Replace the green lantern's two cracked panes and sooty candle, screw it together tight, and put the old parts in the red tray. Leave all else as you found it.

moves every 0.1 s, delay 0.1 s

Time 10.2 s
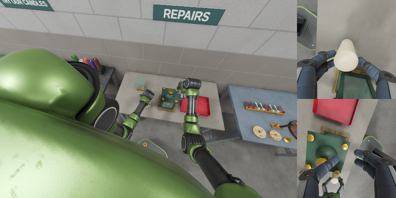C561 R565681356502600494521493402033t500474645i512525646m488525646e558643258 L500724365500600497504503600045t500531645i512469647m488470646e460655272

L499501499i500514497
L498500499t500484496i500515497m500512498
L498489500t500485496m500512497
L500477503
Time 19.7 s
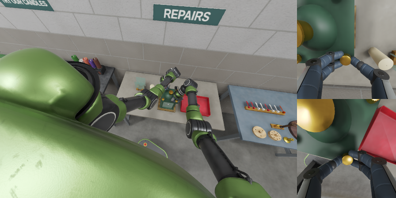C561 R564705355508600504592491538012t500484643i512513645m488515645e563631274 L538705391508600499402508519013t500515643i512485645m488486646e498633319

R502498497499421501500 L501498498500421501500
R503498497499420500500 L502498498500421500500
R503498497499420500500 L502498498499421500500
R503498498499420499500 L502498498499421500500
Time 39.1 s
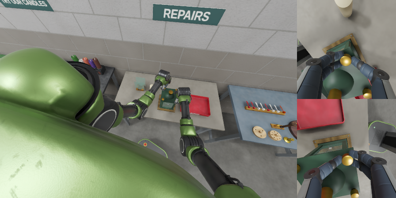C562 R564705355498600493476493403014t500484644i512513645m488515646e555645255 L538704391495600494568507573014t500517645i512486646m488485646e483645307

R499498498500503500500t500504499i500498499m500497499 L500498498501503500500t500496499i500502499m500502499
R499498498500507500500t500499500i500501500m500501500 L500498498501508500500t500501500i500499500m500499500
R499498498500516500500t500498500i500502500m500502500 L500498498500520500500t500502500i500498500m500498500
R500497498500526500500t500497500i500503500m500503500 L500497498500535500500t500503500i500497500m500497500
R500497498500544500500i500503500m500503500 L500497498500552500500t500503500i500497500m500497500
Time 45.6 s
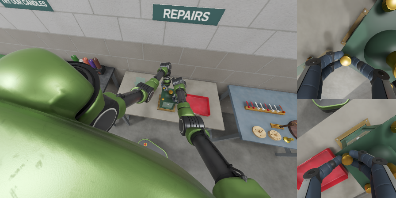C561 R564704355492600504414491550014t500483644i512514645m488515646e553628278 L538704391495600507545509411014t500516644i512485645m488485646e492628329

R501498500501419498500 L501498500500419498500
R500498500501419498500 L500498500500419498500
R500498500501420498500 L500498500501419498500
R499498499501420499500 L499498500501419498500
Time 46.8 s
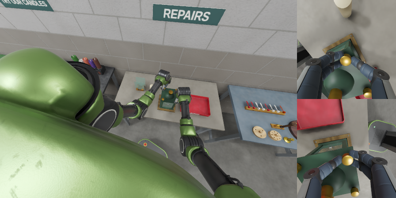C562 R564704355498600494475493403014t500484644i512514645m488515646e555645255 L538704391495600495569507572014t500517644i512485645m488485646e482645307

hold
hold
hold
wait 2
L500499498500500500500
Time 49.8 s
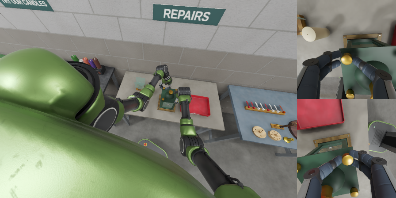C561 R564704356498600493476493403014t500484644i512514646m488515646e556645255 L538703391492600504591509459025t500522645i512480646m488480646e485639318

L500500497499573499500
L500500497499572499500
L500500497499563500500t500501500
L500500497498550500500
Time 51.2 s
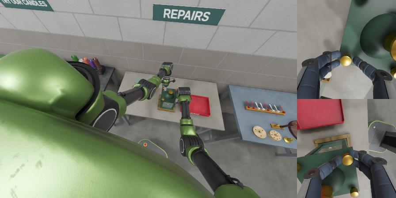C562 R564704355498600493476493403014t500484644i512514646m488515646e555645255 L538704390500600507502507400025t500522645i512480646m488479646e495624332

L500499499500494500500t500496500i500504500m500504500
L500498498500486500500t500497499i500501500m500501500
L500498498501477500500t500492497i500504498m500504498
L500498499501462500500t500487494i500508496m500509496
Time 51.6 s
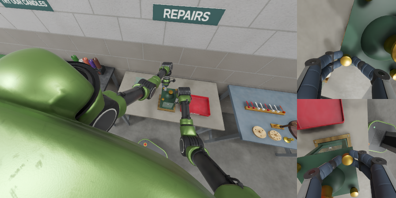C561 R564704356498600493476493403014t500483644i512514646m488515646e555645255 L538704390499600507507507400018t500519645i512484646m488483646e495624332

L500499499501447500500t500486494i500509496m500510496
L500498500500436500500t500486495i500509497m500510497
L500497500500430499500
L500497500500428499500
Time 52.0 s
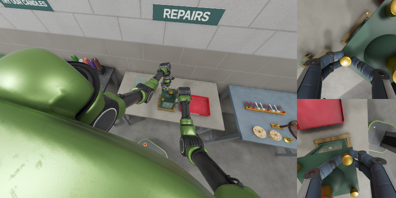C561 R564704356498600493476493403014t500483645i512514646m488515646e555645255 L538704391495600507551508414014t500517644i512486645m488485645e491630327

L500498499500427499500
L500498499500427499500
L500499499501427499500
L499499500501427499500
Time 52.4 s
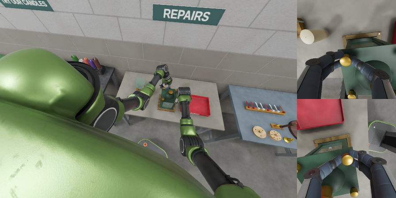C561 R564704356498600493476493403014t500483645i512514646m488515646e555645255 L538704391492600502596508472014t500517644i512486645m488485646e485639319

L499498499501428499500
L499498499501434499500
L500498499502442499500
L500498499502460499500
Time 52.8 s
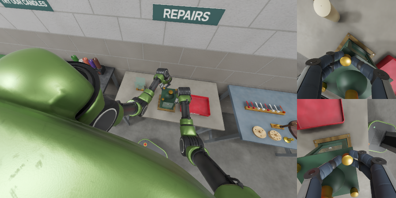C562 R564704355498600493476493403014t500483645i512514646m488515646e555645255 L538704391493600495586508551014t500517644i512486645m488485646e483644309

L500498499502476500500
hold
hold
L500499499500499500500
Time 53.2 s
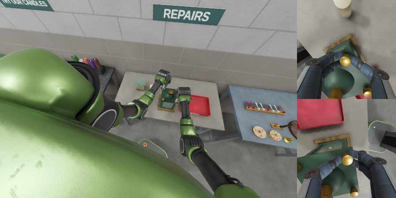C561 R564704356498600493476493403014t500483645i512514646m488515646e556645256 L538704391495600495569507572014t500516644i512486645m488484646e483645308

hold
hold
hold
R500495499 L500495498
R500491499 L500491498t500488495m500511496
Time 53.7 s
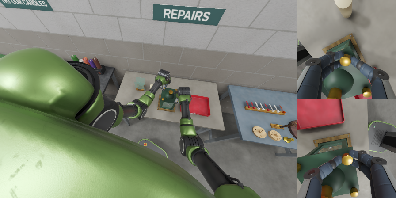C561 R564704356498600493476493403014t500483645i512514646m488515646e556645255 L538704391495600495568507573014t500516644i512486645m488484646e483645308

R500482499 L500483498
R500474498 L500475498
R500463498 L500463499
R500456498 L500455499
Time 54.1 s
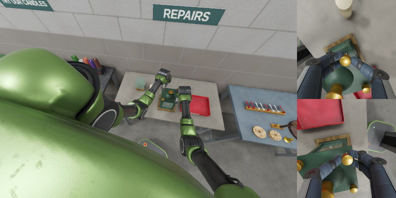C561 R564700356498600493476493403014t500483645i512514646m488515646e556645255 L538700391495600495568507573014t500516644i512486645m488484646e483645307

R500457499 L500456499
R500464499 L500464498
R500477499 L500477498
hold
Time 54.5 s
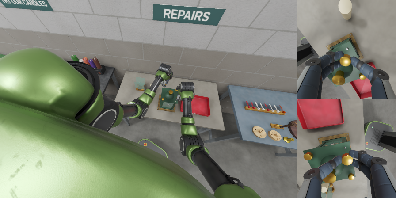C561 R564688356498600494476493403014t500483645i512514646m488515646e556644257 L538688391495600495568507573014t500516644i512486645m488484646e483644309

hold
R500498498 L500497499
hold
hold
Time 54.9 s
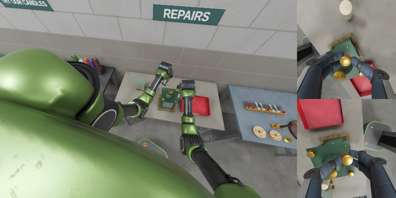C561 R564685356498600493476493403014t500483645i512514646m488515646e556644257 L538685391495600495568507573014t500516644i512486645m488484646e484644309

B500500501
B501504509
B501510524
B502518541
B502524555
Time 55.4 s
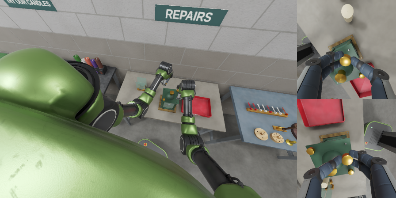C561 R564685356498600494476493403014t500483645i512514646m488515646e554644258 L538685392495600495568507573014t500516644i512486645m488484646e482644310

B503529565
B503531571
B503531571
B503529565
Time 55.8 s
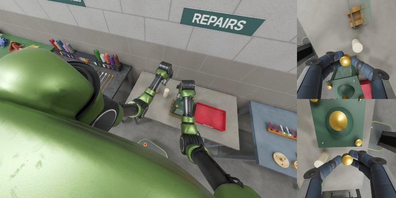C562 R564685356498600493476493403014t500483645i512514646m488515646e555644257 L538685391495600495568507573014t500516644i512486645m488484646e483644308

B502524555
B502518542
B501511526
hold
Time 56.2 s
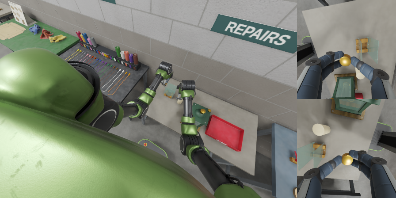C562 R565685355499600493476493403014t500483645i512514646m488515646e557644255 L539685390496600495568507573014t500516644i512486645m488484646e485644307

hold
Lm500512495
hold
hold
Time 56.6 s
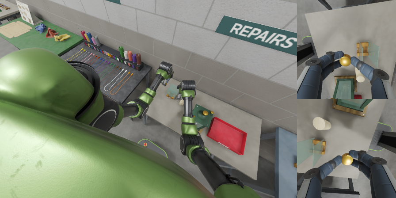C561 R565685355498600493476493403014t500483645i512514646m488515646e556644257 L539685391495600495568507573014t500516644i512486645m488485646e484644309

hold
R496512488500501500500 L500513490500503500500
R495527476500502500500 L504527480500506500500
R493542462500503500500 L508543468500509500500
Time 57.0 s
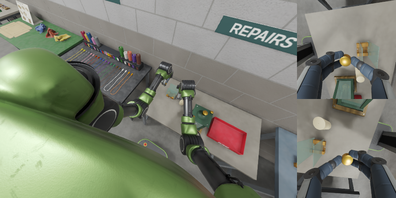C562 R564685355498600493475493403014t500483645i512514646m488515646e556644256 L539685391495600495568507573014t500516644i512486645m488485646e484644308

R491550455500503500500 L509552461500511500500
R490556450500504500500 L509558458500513500500
R489558450 L508561457500513500500
R488559450500504500500 L508562457500513499500
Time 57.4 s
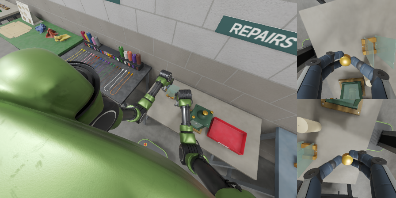C561 R562699344498600493472493404014t500483645i512514646m488515646e554650244 L541700381494600495576507565014t500516644i512486645m488485646e481648302

R488559450500504500500 L508562457500513499500
R489560450500504500500 L508562458500513499500
R489560450500504500500 L508562459501513500500
R490563455 L507564464501511500500
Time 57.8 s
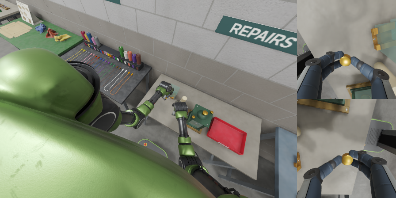C561 R559717329498600493468493405014t500483645i512514646m488515646e553654230 L544719369494600496584507554014t500516644i512486645m488485646e479651295

R491564462500503500500 L506565470500509500500
R494562473 L503561481
R497556485 L502553489500503499500
R498544492 L500540496
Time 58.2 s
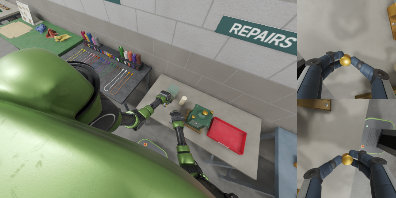C561 R556737318498600493465493406014t500483645i512514646m488515646e553655222 L546738360493600497589507545014t500516644i512486645m488485646e480651294

R499532497 L499528498
R499521498 L499519499
R499515498 L499514498
R499509498
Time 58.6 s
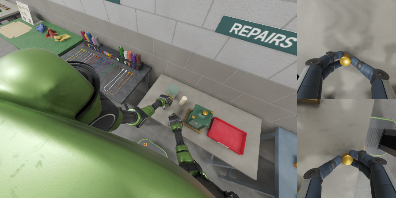C561 R556749315497600493465492407014t500483645i512514646m488515646e552655224 L546749358494600497590507544014t500516644i512486645m488485646e483649297

hold
Lt500490497m500513495
R500502499500500500500
hold
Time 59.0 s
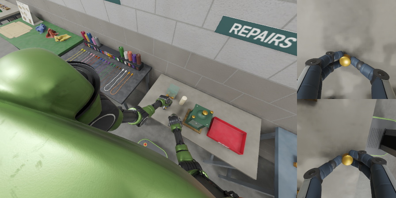C561 R556751316498600493465493407014t500483644i512514646m488515646e553655226 L546751360495600497590506544014t500516644i512485645m488484645e484648299

hold
Rt500509497i500494498m500491497 Lt500492497i500506498m500510496
R500501499t500503499i500498499m500497499 L499502498t500497499i500502499m500503499
Rt500499500i500501500m500501500 Lt500501500i500499500m500499500
R500498499t500498500i500502500m500502500 L499499498500501501500t500502500i500498500m500498500
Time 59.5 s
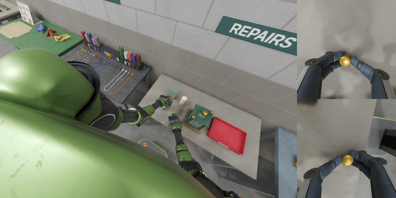C561 R556750316498600494465493407015t500483644i512515646m488516646e553655226 L546751359495600497590506544015t500516644i512484645m488483646e485648299

R501484499500505500500t500496500i500503500m500503500 L499486498500505501500t500504500i500497500m500497500
R502468500501512500500t500495501i500504500m500503500 L500470497500511500500t500505501i500497500m500497500
R505453500503529500500t500492501i500508500m500507500 L502455496502528499500t500508501i500493500m500494500
R508446499505546501500t500494501 L503448494504545498500i500494501
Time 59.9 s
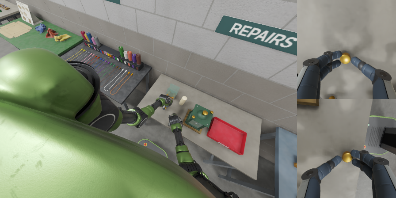C561 R556746316497600494459493409023t500479645i512518646m488519646e552655224 L546746358494600498592507538022t500520644i512481646m488480646e482649296

R511443499510559503500 L504447492508558496500t500505501m500496501
R513442499514566504500 L506447492511564494500
R514443500518567506500i500501501 L507447492515566493500
R514443500521567509500 L507448492519567494500
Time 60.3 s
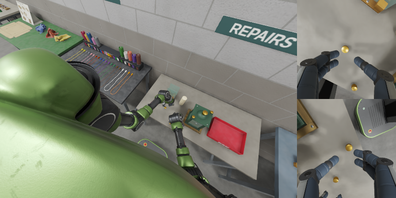C561 R559729316494600507416498446033t500474645i512524646m488525646e553655219 L548731357499600508599503483033t500526645i512476646m488475647e478652292

R514444499522566512500 L507448492522566494500
R514444499524565515500 L506449491525565496500
R514446498523564518500 L506449490527564498500
R515447499523564521500 L506450490529563501500
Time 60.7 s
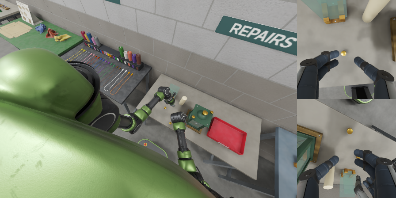C561 R563712317495594534401491511033t500474645i512525647m488525646e553656214 L550715355517595527566509425033t500526645i512476646m488475647e474653288

R517450499522563525500 L506452490531562503500
R519453500522562527500 L508454490532561506500
R522456501521560530500 L509457489533560509500
R524459502520559532500 L511459488533559512500
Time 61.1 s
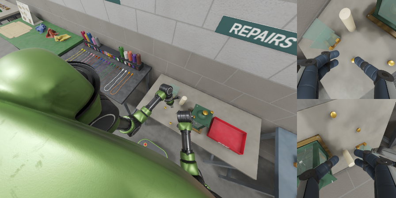C561 R568697317502582557433459562033t500474645i512525647m488525646e553656211 L552700353536585539508539408033t500526645i512476646m488475647e472654285

R527462502519559534500 L512461487534558514500
R530465503518558535500 L513464486534558516500
R534468503517558536500 L515466485534558518500
R538472504515558537500 L518468483533558520500
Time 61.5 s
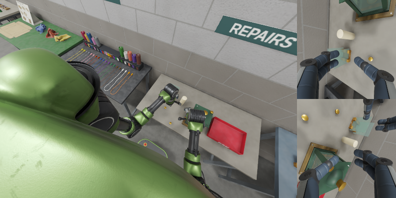C561 R578684319515572568506431572033t500474645i512525647m488525646e553656213 L557687349551575541446566447033t500526645i512476646m488475647e473654282

R541476505513558538500 L522469481532558521500
R545479506510558539500 L526472478531558522500
R548483507508558539500 L530476475529558523500
R551488507507559539500 L533481473527558525500
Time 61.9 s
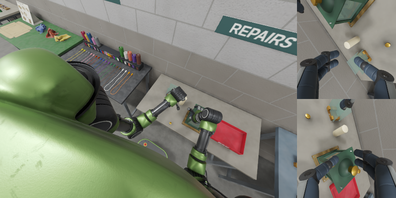C561 R590678321526571565562436545033t500474645i512525647m488525646e555655217 L564680345557575534420560503033t500526645i512476646m488475647e475654282

R553493507505560538500 L536486471524559527500
R555496508503560537500 L538491469522560528500
R556498509500561536500 L539496468519560529500
R557499509498561535500 L540499468516561529500
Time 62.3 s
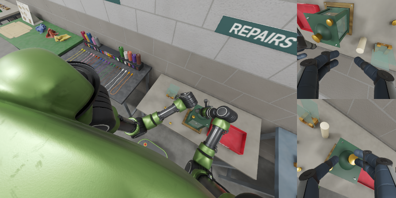C561 R606676323532581549594467492033t500474645i512525647m488525646e560654224 L575676336552583519429529564033t500526645i512476646m488475647e482652282

R557499509495562533500 L540500468514562529500
R556500509493563532500 L539502469511563528500
R552502509491564530500 L536505472509563527500
R548505509490564528500 L532509475506564526500
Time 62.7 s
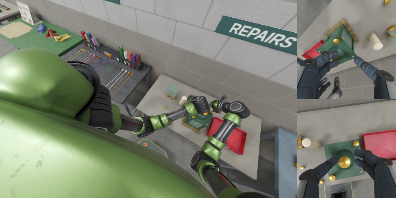C561 R624676326526593525576496435033t500474645i512525647m488525646e570651235 L587676326532595504479503598033t500526645i512476646m488475647e492649282

R541512508489565524500 L527516479504565524500
R535520507489566521500 L521524483503566521500
R523532505491568516500 L514534489502567517500
R513541503494567511500 L507541494502565511500
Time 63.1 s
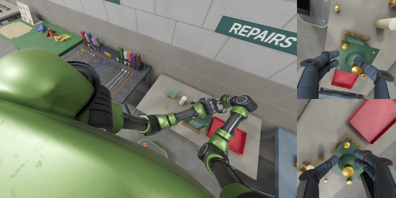C561 R636681328508600500518499402033t500474645i512525647m488525646e579645245 L595682319505600495545502590033t500526645i512476646m488475647e501645283

R504541501505556503500 L501538498506553498500
R499534499515542495500 L497531499509539485500
R497527497518525490500 L495523499509523480500
R495521497515513490500 L495520498507511483500
